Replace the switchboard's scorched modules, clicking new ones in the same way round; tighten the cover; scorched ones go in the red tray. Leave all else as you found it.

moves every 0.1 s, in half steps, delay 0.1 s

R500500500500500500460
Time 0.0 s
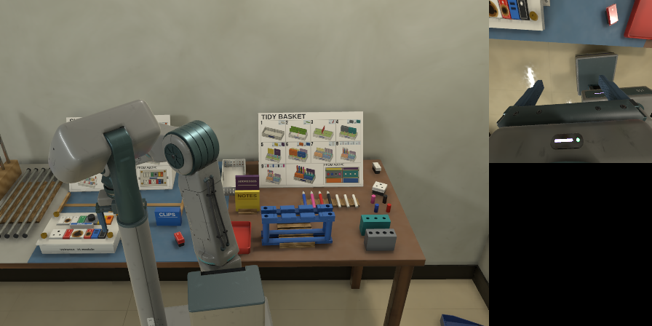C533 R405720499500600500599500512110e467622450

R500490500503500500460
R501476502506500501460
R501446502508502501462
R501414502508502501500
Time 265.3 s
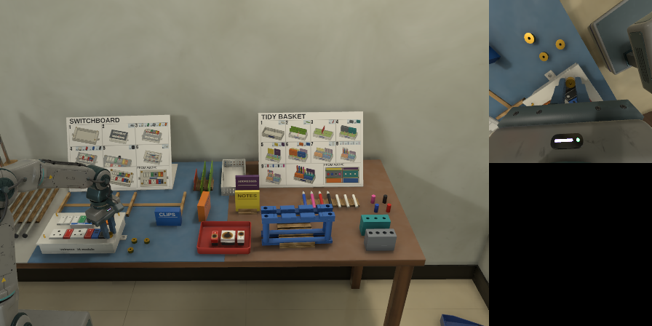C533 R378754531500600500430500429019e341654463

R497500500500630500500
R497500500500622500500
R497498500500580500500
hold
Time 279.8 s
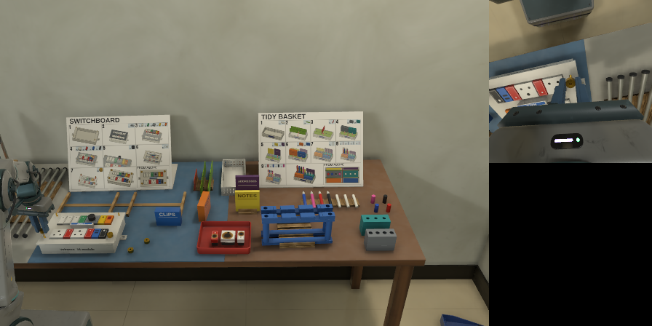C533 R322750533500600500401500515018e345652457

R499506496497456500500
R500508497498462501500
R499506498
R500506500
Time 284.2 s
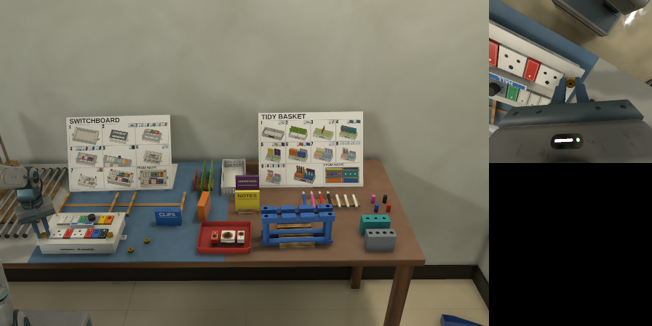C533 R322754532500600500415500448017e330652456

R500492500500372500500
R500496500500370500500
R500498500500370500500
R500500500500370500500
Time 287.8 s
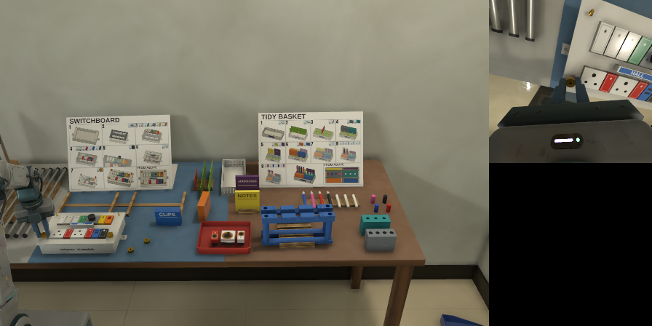C533 R322754532500600500599500511018e338652457

R500500497500630500500
R500500497500630500500
R500498497500630500500e482500497
R500498497500630500500
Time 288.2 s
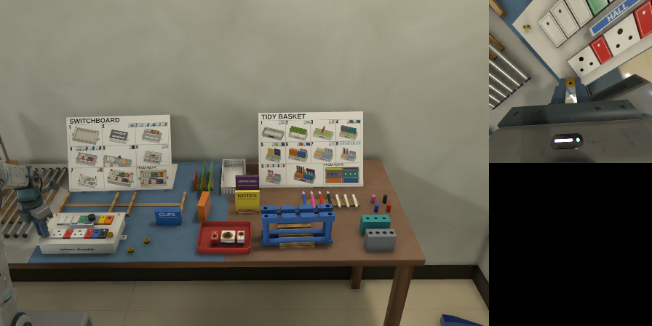C533 R322754532500600500570500429018e336652457

R500500497500630500500
R500500497500630500500
R500500497500630500500
R500500497500630500500
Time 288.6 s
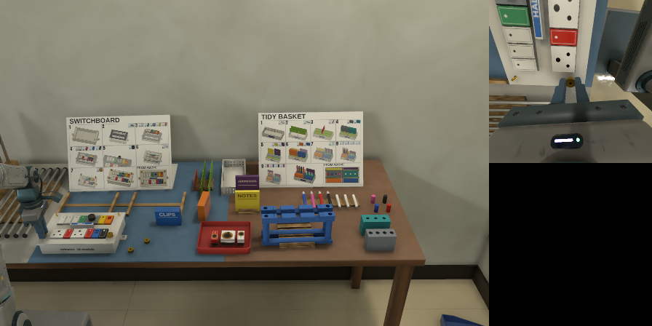C533 R322754532500600500488500401018e333652457

R500500497502630499500
R500500497502622499500e481500495
R500498497500580500500
R500498497500534500500
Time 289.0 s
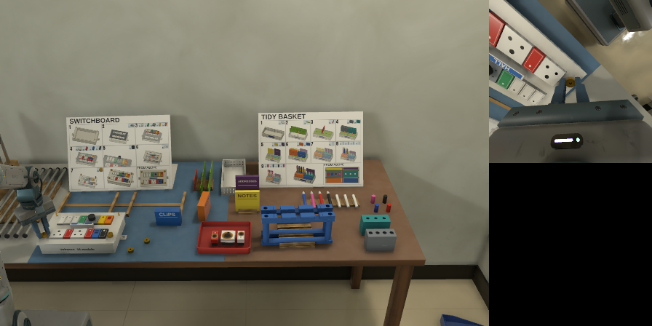C533 R322754532500600500418500443018e330652456

hold
hold
R500496497500450500514
R500496497500400500500
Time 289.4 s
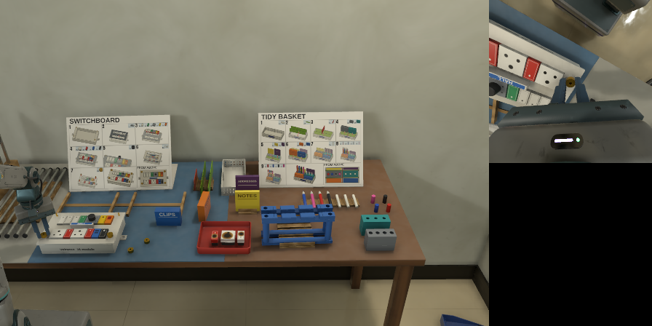C533 R322754532500600500415500448018e330652456

R500494500499370498500
R500496500499368498500
R500498500499370498500
R502500499498370501500
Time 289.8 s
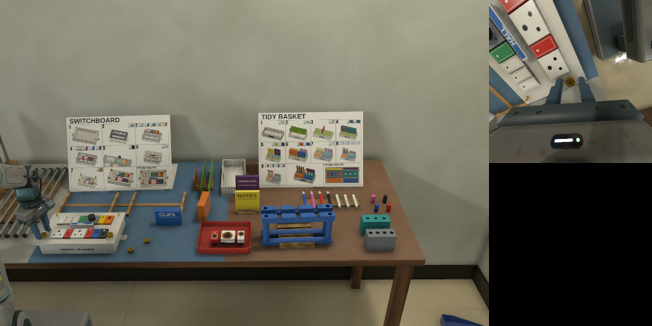C533 R322753532501600500484500401032e334651456

R500500500498370501500
R500500500498370501500
R500498500500370500500e506500501
R500500500500370500500
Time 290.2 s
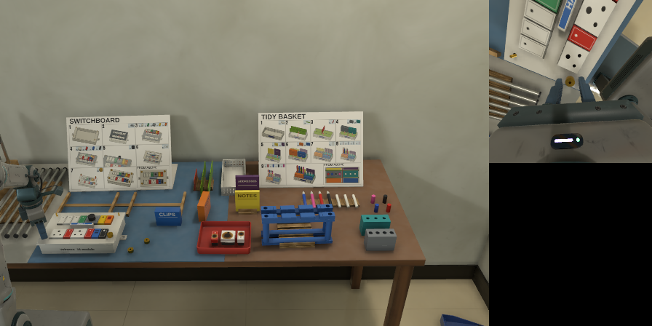C533 R322753532500600500567500426032e336651457

R498500501500370500500
R500500500499370498500
R500500500499370498500
R499500498500370500500
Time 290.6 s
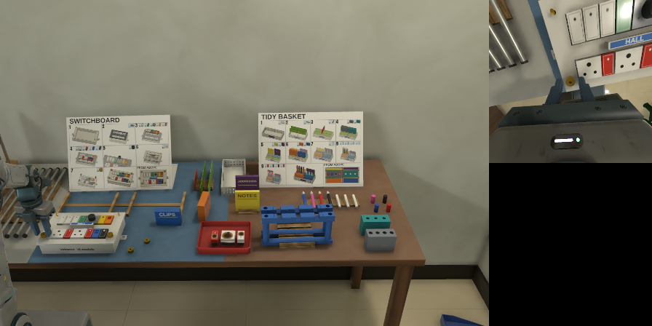C533 R322753532500600500600500506032e339652457

R502500499498370501500
R502500499500370500500
R500500500500370500500
R500500500500370500500
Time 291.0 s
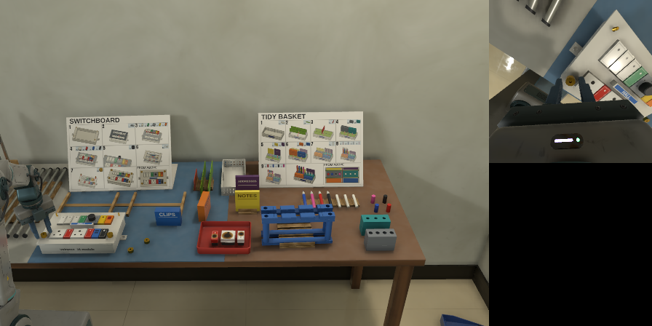C533 R322753532500600500557500582032e342652458

R500502500499370498500e508502504
R500502500499370498500
R500502500500370500500
R503502500500372500500
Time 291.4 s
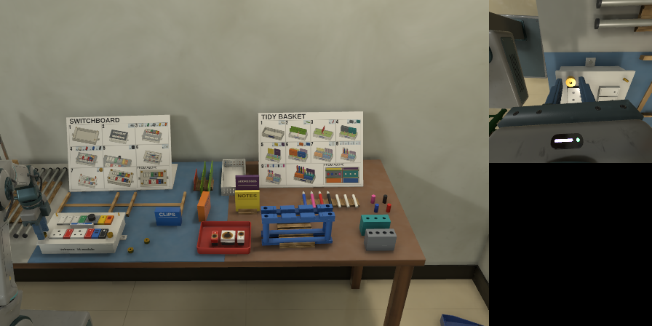C533 R322753532501600500472500596032e345652458

R502502499500372500500
R499502498499386498468
R500502500500468500500
R502500499500562500500
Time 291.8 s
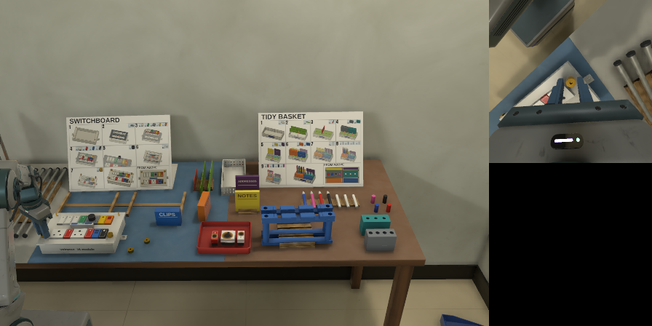C533 R322753532501600500411500546019e348653459

R502500499500618500500
R502500499500632500500
R502500499501632502500e477496493
R502500499501632502500
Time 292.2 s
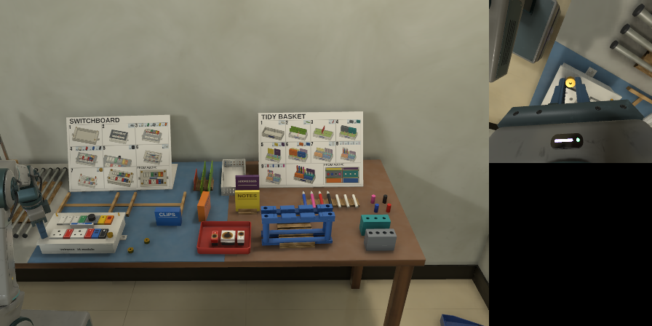C533 R322754532500600500467500595019e344652459

R502500499502632499500
R502500499502632499500
R502500499502630499500
R502500499500630500500
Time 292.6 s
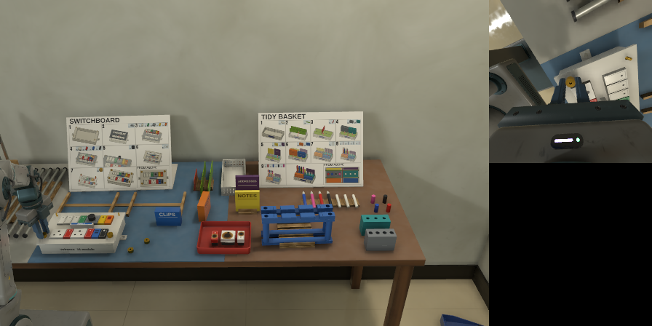C533 R322754532500600500554500584019e341652458

R502500499502630499500
R502500499502632499500
R500500497502632499500
R500500497502630499500e479500494
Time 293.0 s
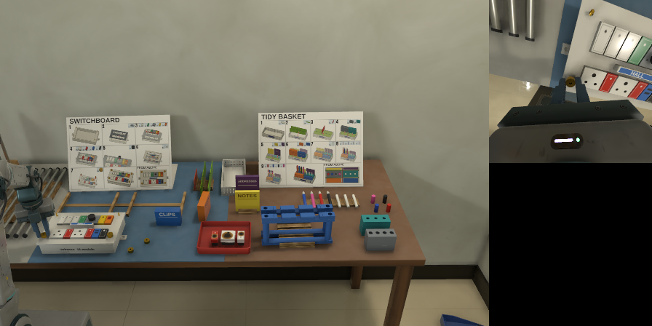C533 R322754532500600500599500510019e339652458

R500500497500630500500
R500500497500630500500
R500500497500630500500
R500500497500630500500
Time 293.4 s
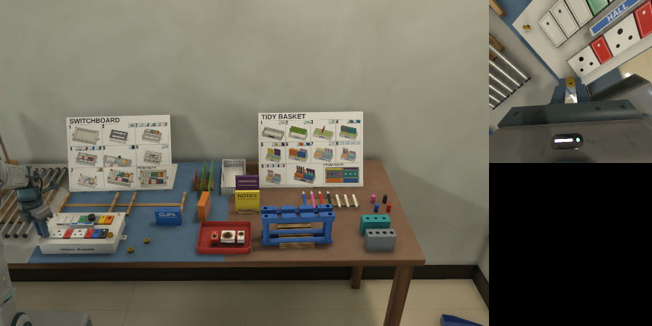C533 R322754532500600500570500429019e335652457

R500500497500630500500
R500500497500630500500
R500500497502630499500e481500495
R500500497502630499500
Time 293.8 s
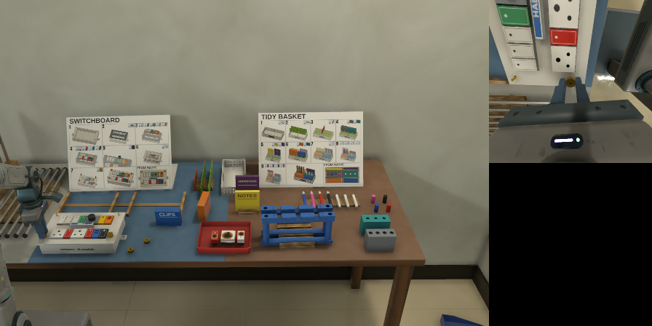C533 R322754532500600499489499401019e333652456

R500500497502632499500
R500500497500622500500
R499500498500580500500
R499500498502534499500
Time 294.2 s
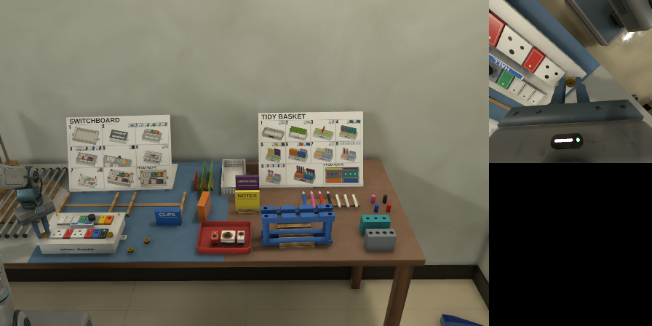C533 R322754532500600499418500443019e330652456

hold
hold
R500500497500500500500
hold
hold
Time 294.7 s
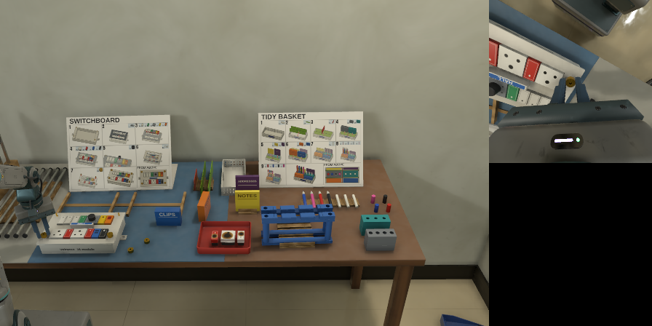C533 R322754532500600500414500450019e330652456

R500498497500448500513
R500496497500400500500
R500496500500372500500
R500498500500370500500
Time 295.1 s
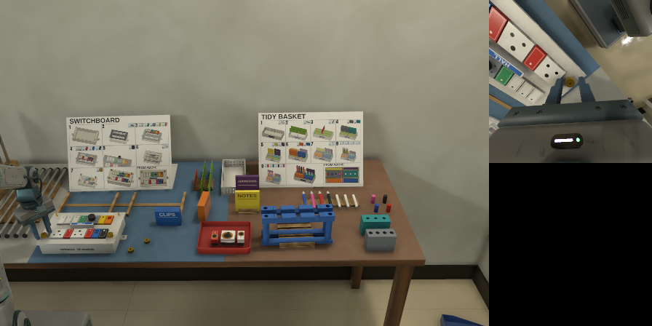C533 R322753532500600500452500412032e332652456

R500498500500370500500
R500498500500370500500
R500498500499370498500
R500500500499370498500
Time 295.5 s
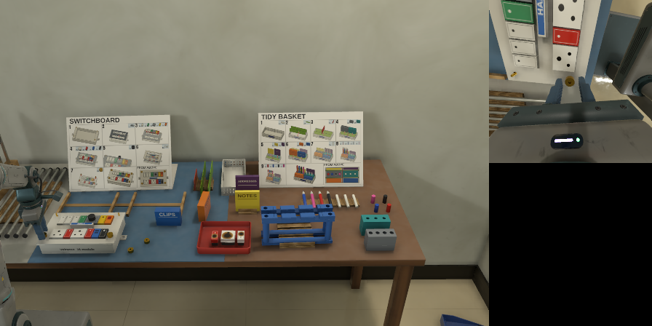C533 R322753532500600500539500408032e335652456

R500500500498370501500
R500500500498370501500
R501500502500370500500
R500500500500370500500e507500502
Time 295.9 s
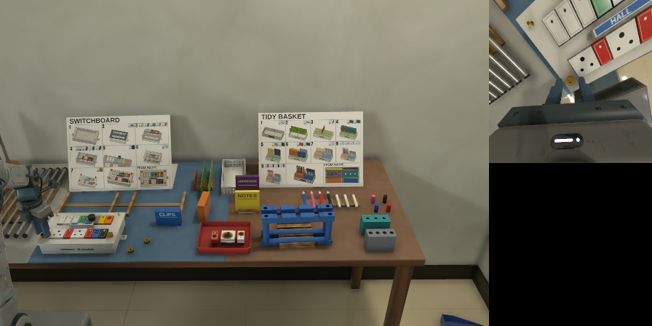C533 R322753532500600500596500473032e338652457

R500500500499370498500
R500500500499370498500
R502500499500370500500
R502500499498370501500
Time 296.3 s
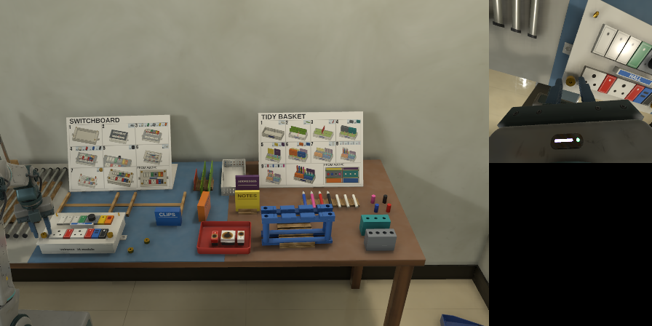C533 R322753532500600500581500558032e341652457

R499500498500370500500
R500500500500370500500
R500500500500370500500
R500502500499370498500e511502507
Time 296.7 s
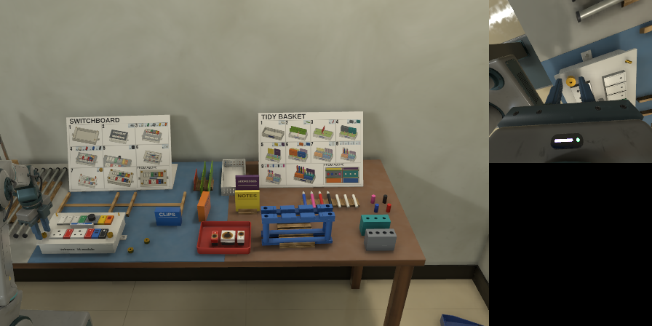C533 R322753532500600500505500600032e344652458

R500504500499370498500
R500504500500370500500
R503502500498370501500
R500500500500388500468
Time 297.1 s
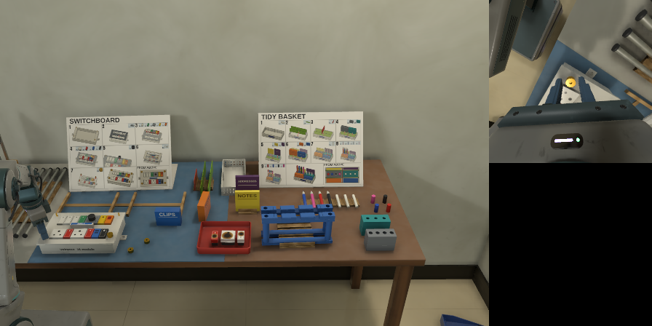C533 R322754532500600500425500566032e347653459

R500500500500470500500
R499500498500562500500
R502500499500618500500
R502500499500630500500
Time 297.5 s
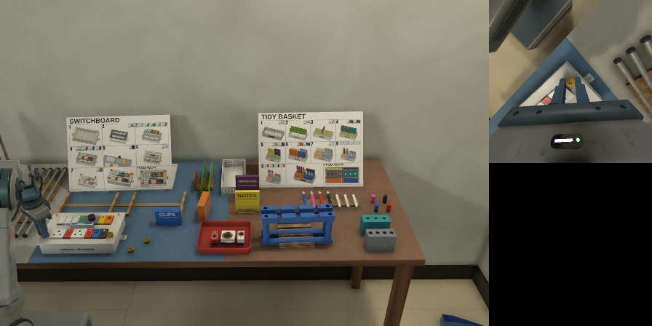C533 R322754532500600500438500579017e347653459

R502500499500632500500e474496493
R502500499500632500500
R502500499502630499500
R502500499502630499500
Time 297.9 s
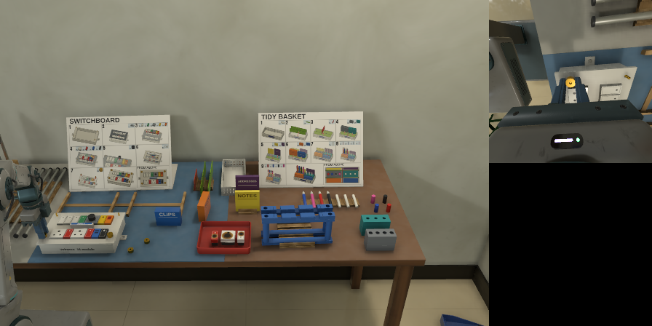C533 R322754532500600500523500597017e343652458

R502500499502630499500
R502500499502630499500
R502500499502630499500
R502500499502630499500
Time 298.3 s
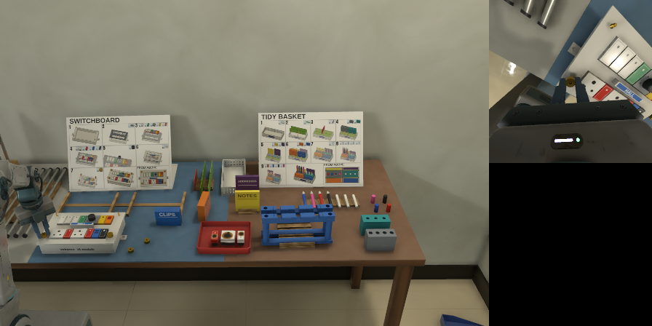C533 R322754532500600500590500543017e340652458

R502500499502630499500
R502500499502630499500
R502500499502630499500
R502500499502630499500e481500495
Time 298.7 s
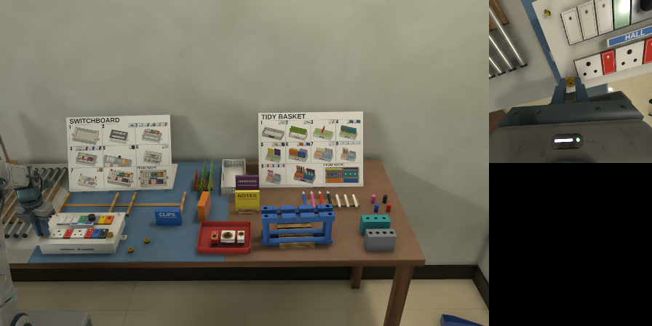C533 R322754532500600500590500456017e338652457

R502500499500630500500
R502500499500630500500
R502500499500630500500
R502500499502630499500
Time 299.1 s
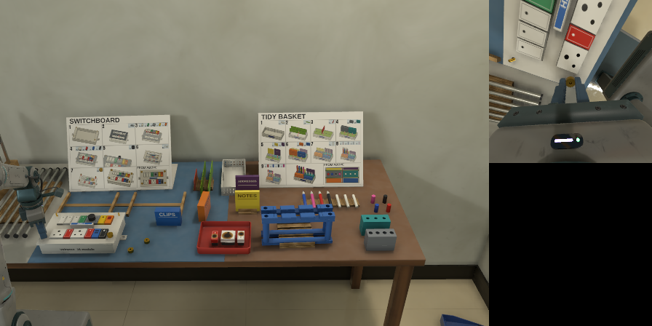C533 R322754532500600499522500402017e335652457

R500500497502630499500
R500500497502630499500
R500500497500630500500e481500495
R500500497500622500500
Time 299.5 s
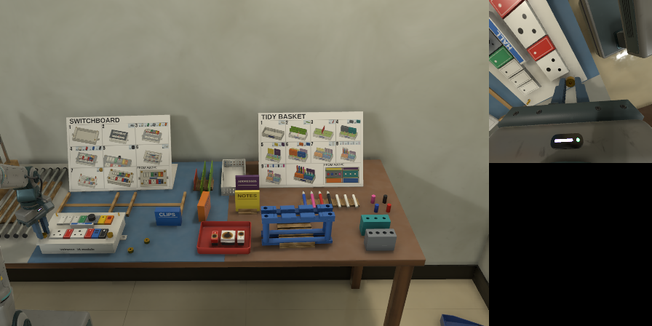C533 R322754532500600500437500422017e332652456

R500500497502580499500
R500500497502534499500
hold
R500500497500500500500
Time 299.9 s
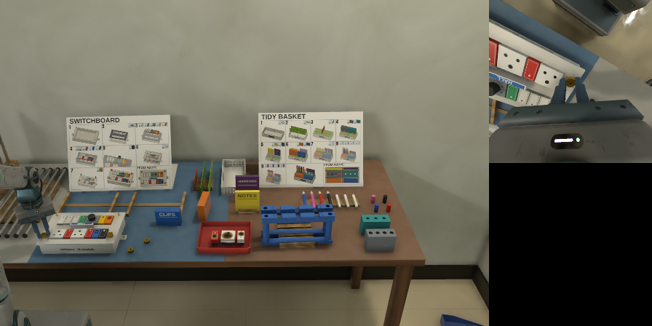C533 R322754532500600500414500449017e330652456

hold
hold
R500498497500450500515
R500496497499400498500
R500494500500370500500
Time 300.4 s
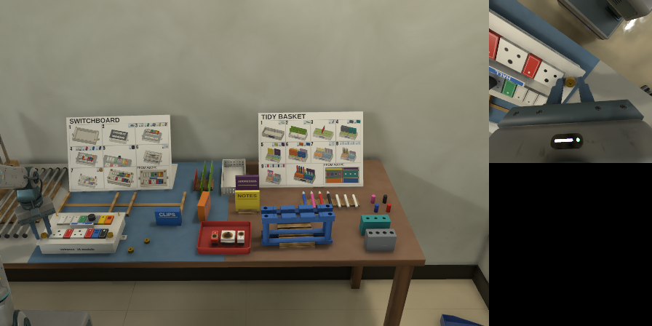C533 R322754532500600500433500425032e332652456

R498496501500368500500
R500498500500370500500
R500500500499370498500
R500500500499370498500
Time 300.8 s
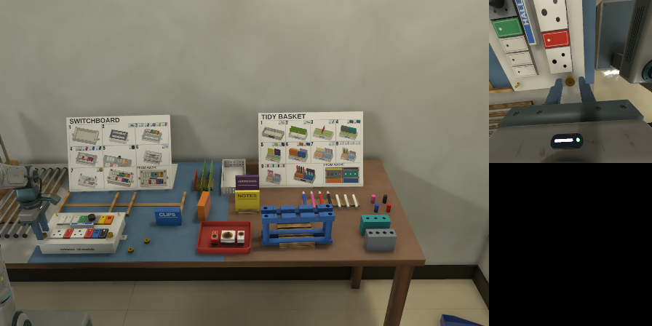C533 R322753532500600500517500402032e335652456

R500500500498370501500
R502500499498370501500e507500502
R502500499500370500500
R499500498500370500500
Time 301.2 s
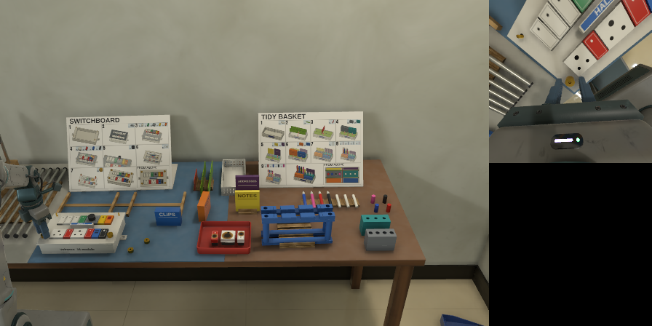C533 R322753532500600500588500452032e337651457

R500500500500370500500
R501500502499370498500
R500500500499370498500
R500500500499370498500
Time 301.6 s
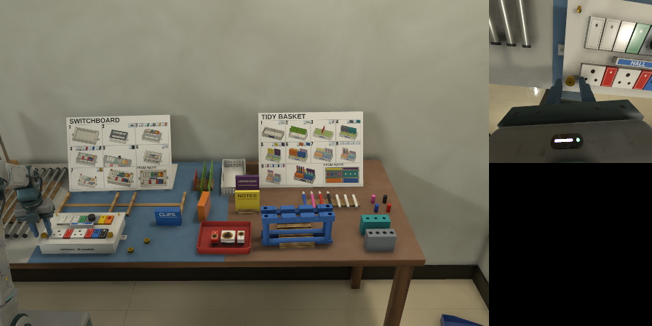C533 R322753532500600500592500539032e340652457

R500500500498370501500
R500500500498370501500
R502500499500370500500
R500500500500370500500e508500501
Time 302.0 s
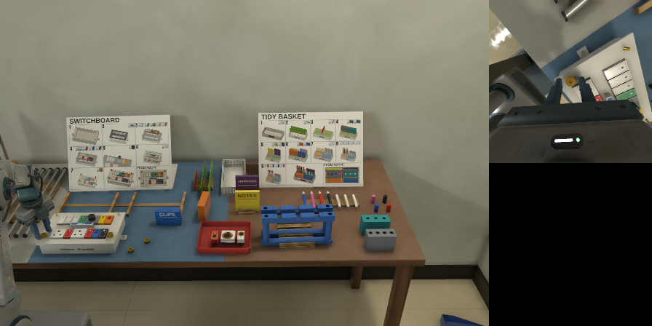C533 R322753532500600500527500596032e343652458

R500502500500370500500
R500504500499370498500
R502504499500372500500
R500502500500372500500
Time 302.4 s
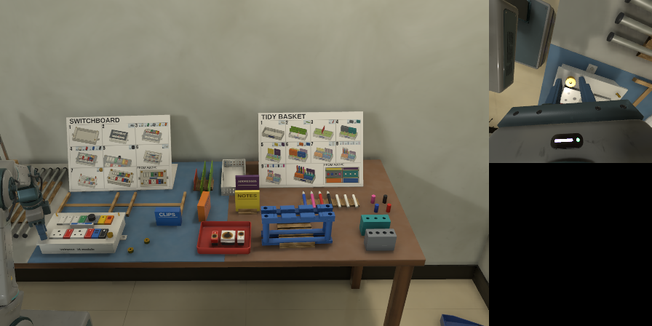C533 R322754532500600500442500581032e346652459

R500500500500386500468
R500500500500468500500
R499500498500562500500
R500500497500618500500
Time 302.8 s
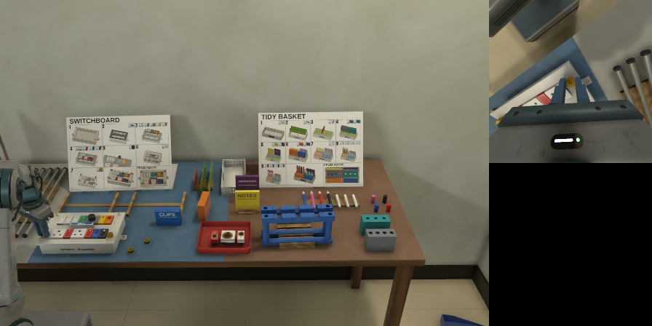C533 R322754533500600500422500563018e347653460

R500500497500632500500
R500500497500632500500e475496494
R500500497500632500500
R500500497500632500500
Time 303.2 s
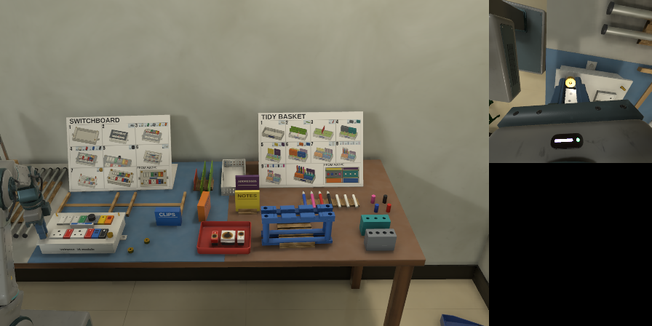C533 R322754532500600500500500600018e343652459

R499500498502632499500
R499500498502632499500
R500500500502632499500
R500500500503632500500
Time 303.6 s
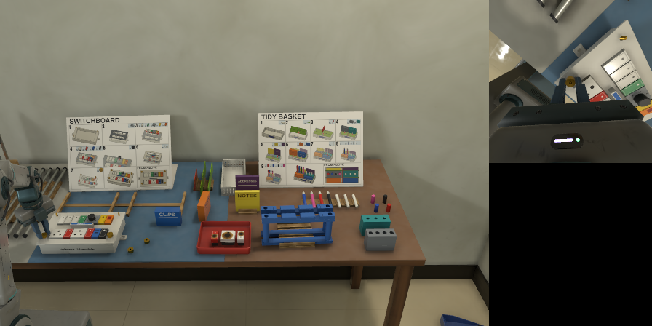C533 R322754532500600499578500562018e341652458

R500500500503630500500
R500500500502630499500
R500500500500630500500e481500495
R500500500500630500500
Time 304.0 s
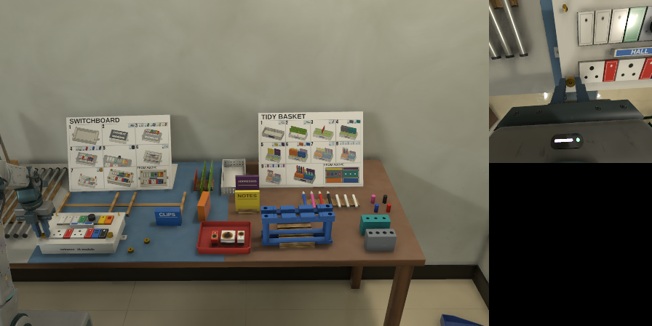C533 R322754532500600500597500477018e338652457

R502500499500630500500
R502500499500630500500
R502500499502630499500
R502500499502630499500
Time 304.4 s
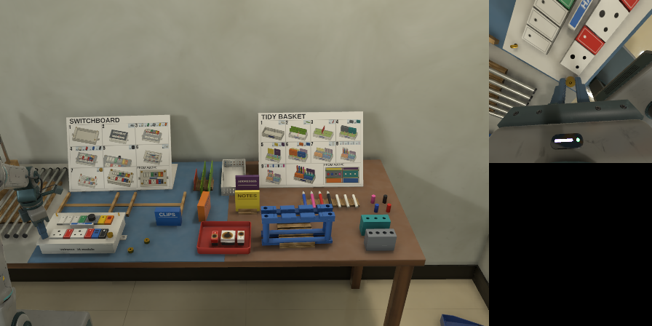C533 R322754532500600500543500410018e335652457

R502500499500630500500
R502500499501630502500
R502500499502632499500e481500495
R500500497502632499500
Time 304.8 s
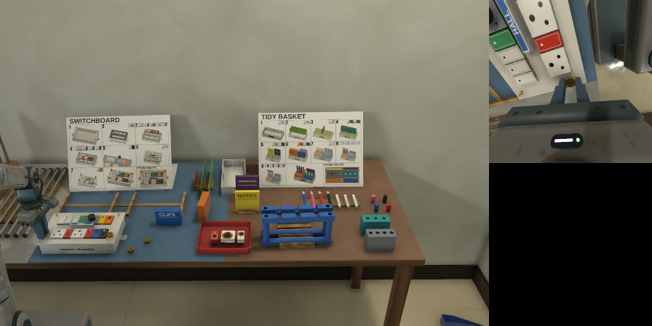C533 R322754533500600500457500410018e332652457

R500500497502624499500
R500500497500582500500
R499500498500536500500
R500500500500508500500
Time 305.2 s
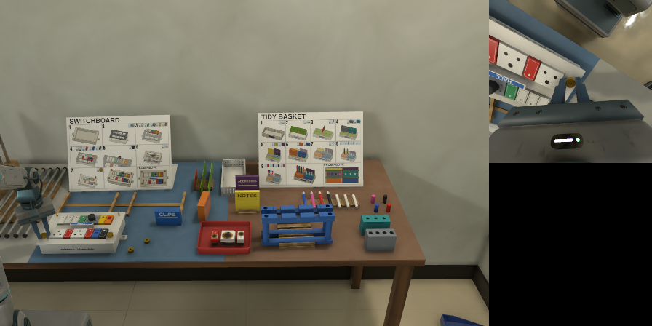C533 R322754532500600500414500448018e330652456

hold
hold
R500498500500450500514
R500496500500400500500
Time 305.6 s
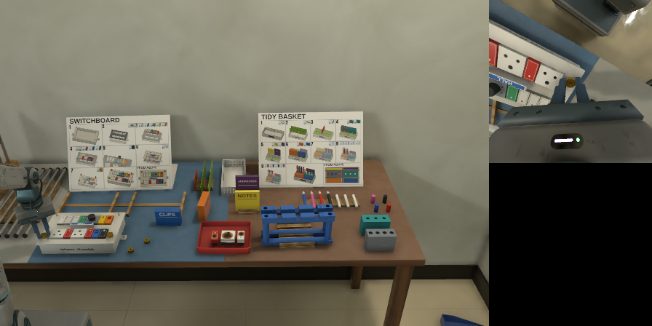C533 R322754532500600500420500441033e331652456

R500496500500372500500
R500498500500372500500
R500502500499370498500
R500504500497370500500
